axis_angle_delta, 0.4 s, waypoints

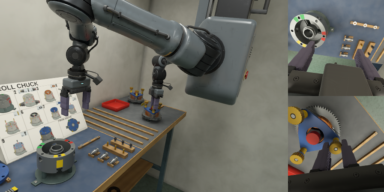R 371 -290 964, 0 0 -100, -80 60 0, 27. L 447 293 1074, 0 0 -100, 0 -100 0, 94. Base. Camera -107 831 1376, 43 -86 -28, -87 -48 14

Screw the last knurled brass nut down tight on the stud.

right position: 0.1 0.0 0.0; rotation: 0.01 0.01 -1.00 1.3; gripper: 4.2
left position: 0.0 0.0 0.0
base: 0.0 0.0 0.0
